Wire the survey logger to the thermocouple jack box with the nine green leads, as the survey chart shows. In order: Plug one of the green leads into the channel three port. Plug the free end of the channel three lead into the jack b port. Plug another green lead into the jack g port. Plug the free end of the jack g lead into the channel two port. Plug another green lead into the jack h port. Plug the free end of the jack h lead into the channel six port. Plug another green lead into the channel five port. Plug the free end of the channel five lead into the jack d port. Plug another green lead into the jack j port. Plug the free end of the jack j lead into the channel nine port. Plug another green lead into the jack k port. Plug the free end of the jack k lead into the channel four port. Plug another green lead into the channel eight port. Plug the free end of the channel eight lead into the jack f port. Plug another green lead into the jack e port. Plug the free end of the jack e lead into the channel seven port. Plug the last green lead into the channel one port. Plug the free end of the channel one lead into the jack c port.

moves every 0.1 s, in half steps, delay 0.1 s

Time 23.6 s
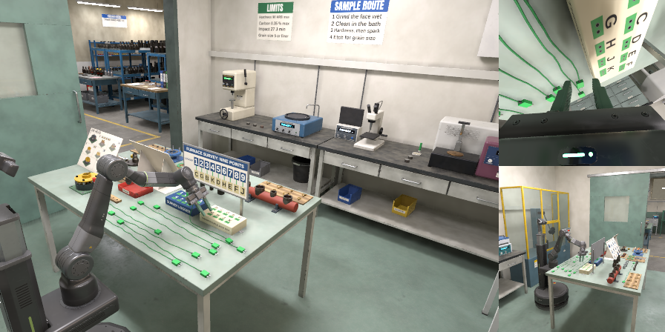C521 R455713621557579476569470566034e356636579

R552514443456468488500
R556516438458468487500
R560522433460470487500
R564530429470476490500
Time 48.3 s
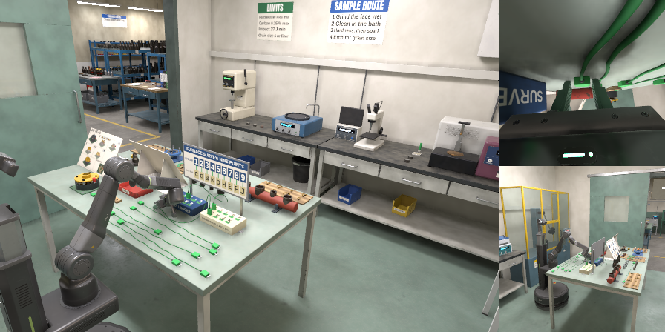C521 R372735675438557554434500424034e358642590

hold
hold
R499498498
hold
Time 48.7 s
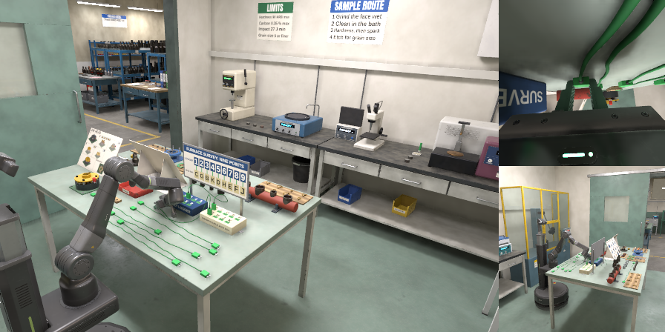C521 R372735675438557554434500425024e358642590

hold
R504482495500498497500
R511452492
R520434493502492489500
R527434500502480473500
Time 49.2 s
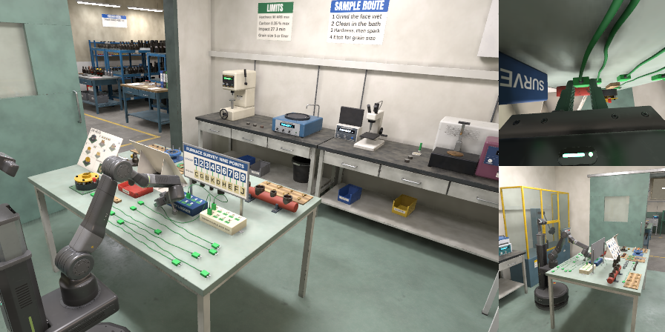C521 R374729674439558553435501424024e357640588

R529446506504470462500
R526456508505468456500
R523466508505468456500
R522470509505468456500
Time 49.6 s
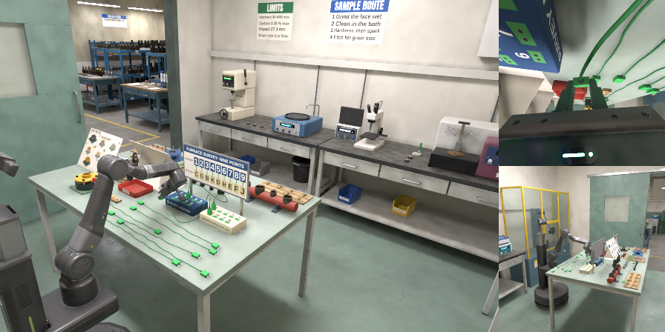C521 R380718676447573543455519413024e353638586

R524472512505468456500
R524472512505468456500
R524472512505468456500
R525474514505470456500
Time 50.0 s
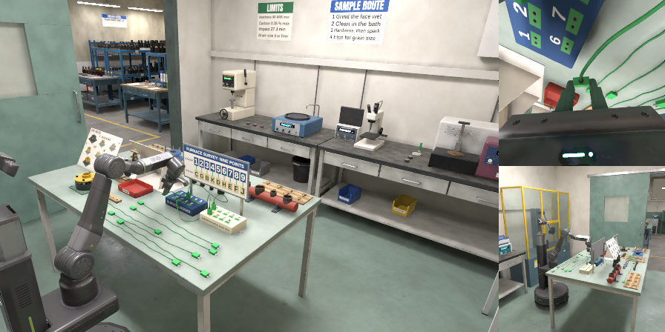C521 R385712678463586535486532406024e350637588

R526474515505470456500
R528476514505468456500
R526476515505468456500
R526476515505470456500
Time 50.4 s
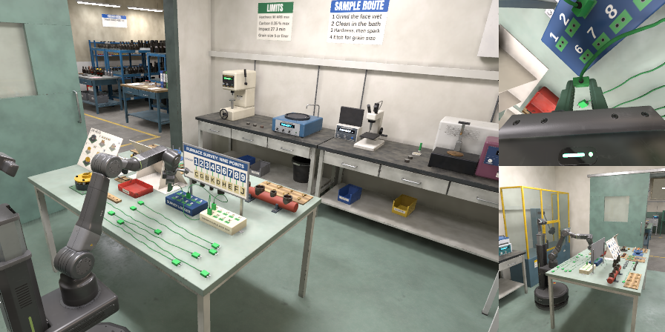C521 R391707682485594532519534408024e346637589

R526478515505468456500
R529480516505468456500
R530484517505468456500
R533488518505470456500
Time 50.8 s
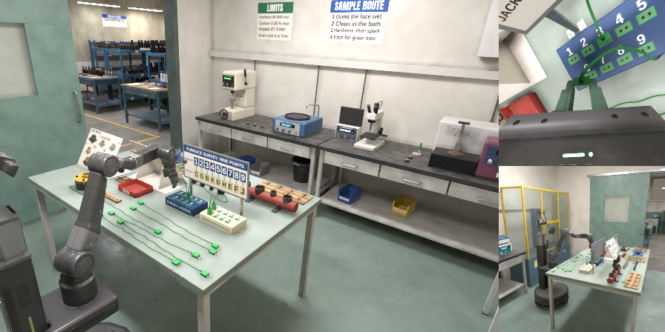C521 R398703685507594534550526417024e342636589

R533496518505470456500
R532506519505468456500
R529526518506472461500
R525550516506478468500
